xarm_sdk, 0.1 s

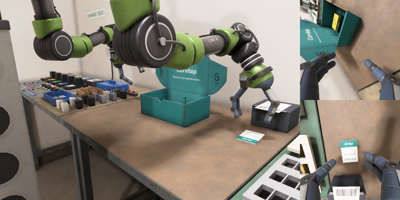R 506 -307 75, 0 0 -100, -9 100 0, 68, tips 0 -43 146, 12 42 147, -12 42 146. L 494 258 142, 32 -63 -71, -33 63 -71, 69, tips 0 44 145, 12 -43 147, -12 -43 146. Base. Camera -136 -575 299, 63 73 -26, 75 -66 -3
right.set_servo_cartesian([505.6, -307.1, 75.2, 179.9, -0.1, -175.0])
right.set_gripper_position(458)
right.move_thumb(0.0, -43.1, 145.7)
right.move_index(11.5, 41.8, 146.8)
right.move_middle(-11.5, 42.0, 146.5)
left.set_servo_cartesian([494.1, 258.5, 141.9, -134.9, -0.1, -152.7])
left.set_gripper_position(467)
left.move_thumb(0.0, 43.7, 145.3)
left.move_index(11.5, -42.6, 146.6)
left.move_middle(-11.5, -42.6, 146.4)
base.move(0.0, 0.0, 0.0)

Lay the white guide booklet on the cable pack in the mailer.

right.set_servo_cartesian([504.6, -309.1, 31.6, 179.9, -0.1, -174.5])
right.move_thumb(0.0, -42.9, 145.7)
right.move_index(11.5, 41.5, 146.7)
right.move_middle(-11.5, 41.7, 146.4)
left.set_servo_cartesian([494.2, 258.4, 141.8, -134.9, -0.1, -152.7])
left.set_gripper_position(469)
left.move_thumb(0.0, 43.9, 145.3)
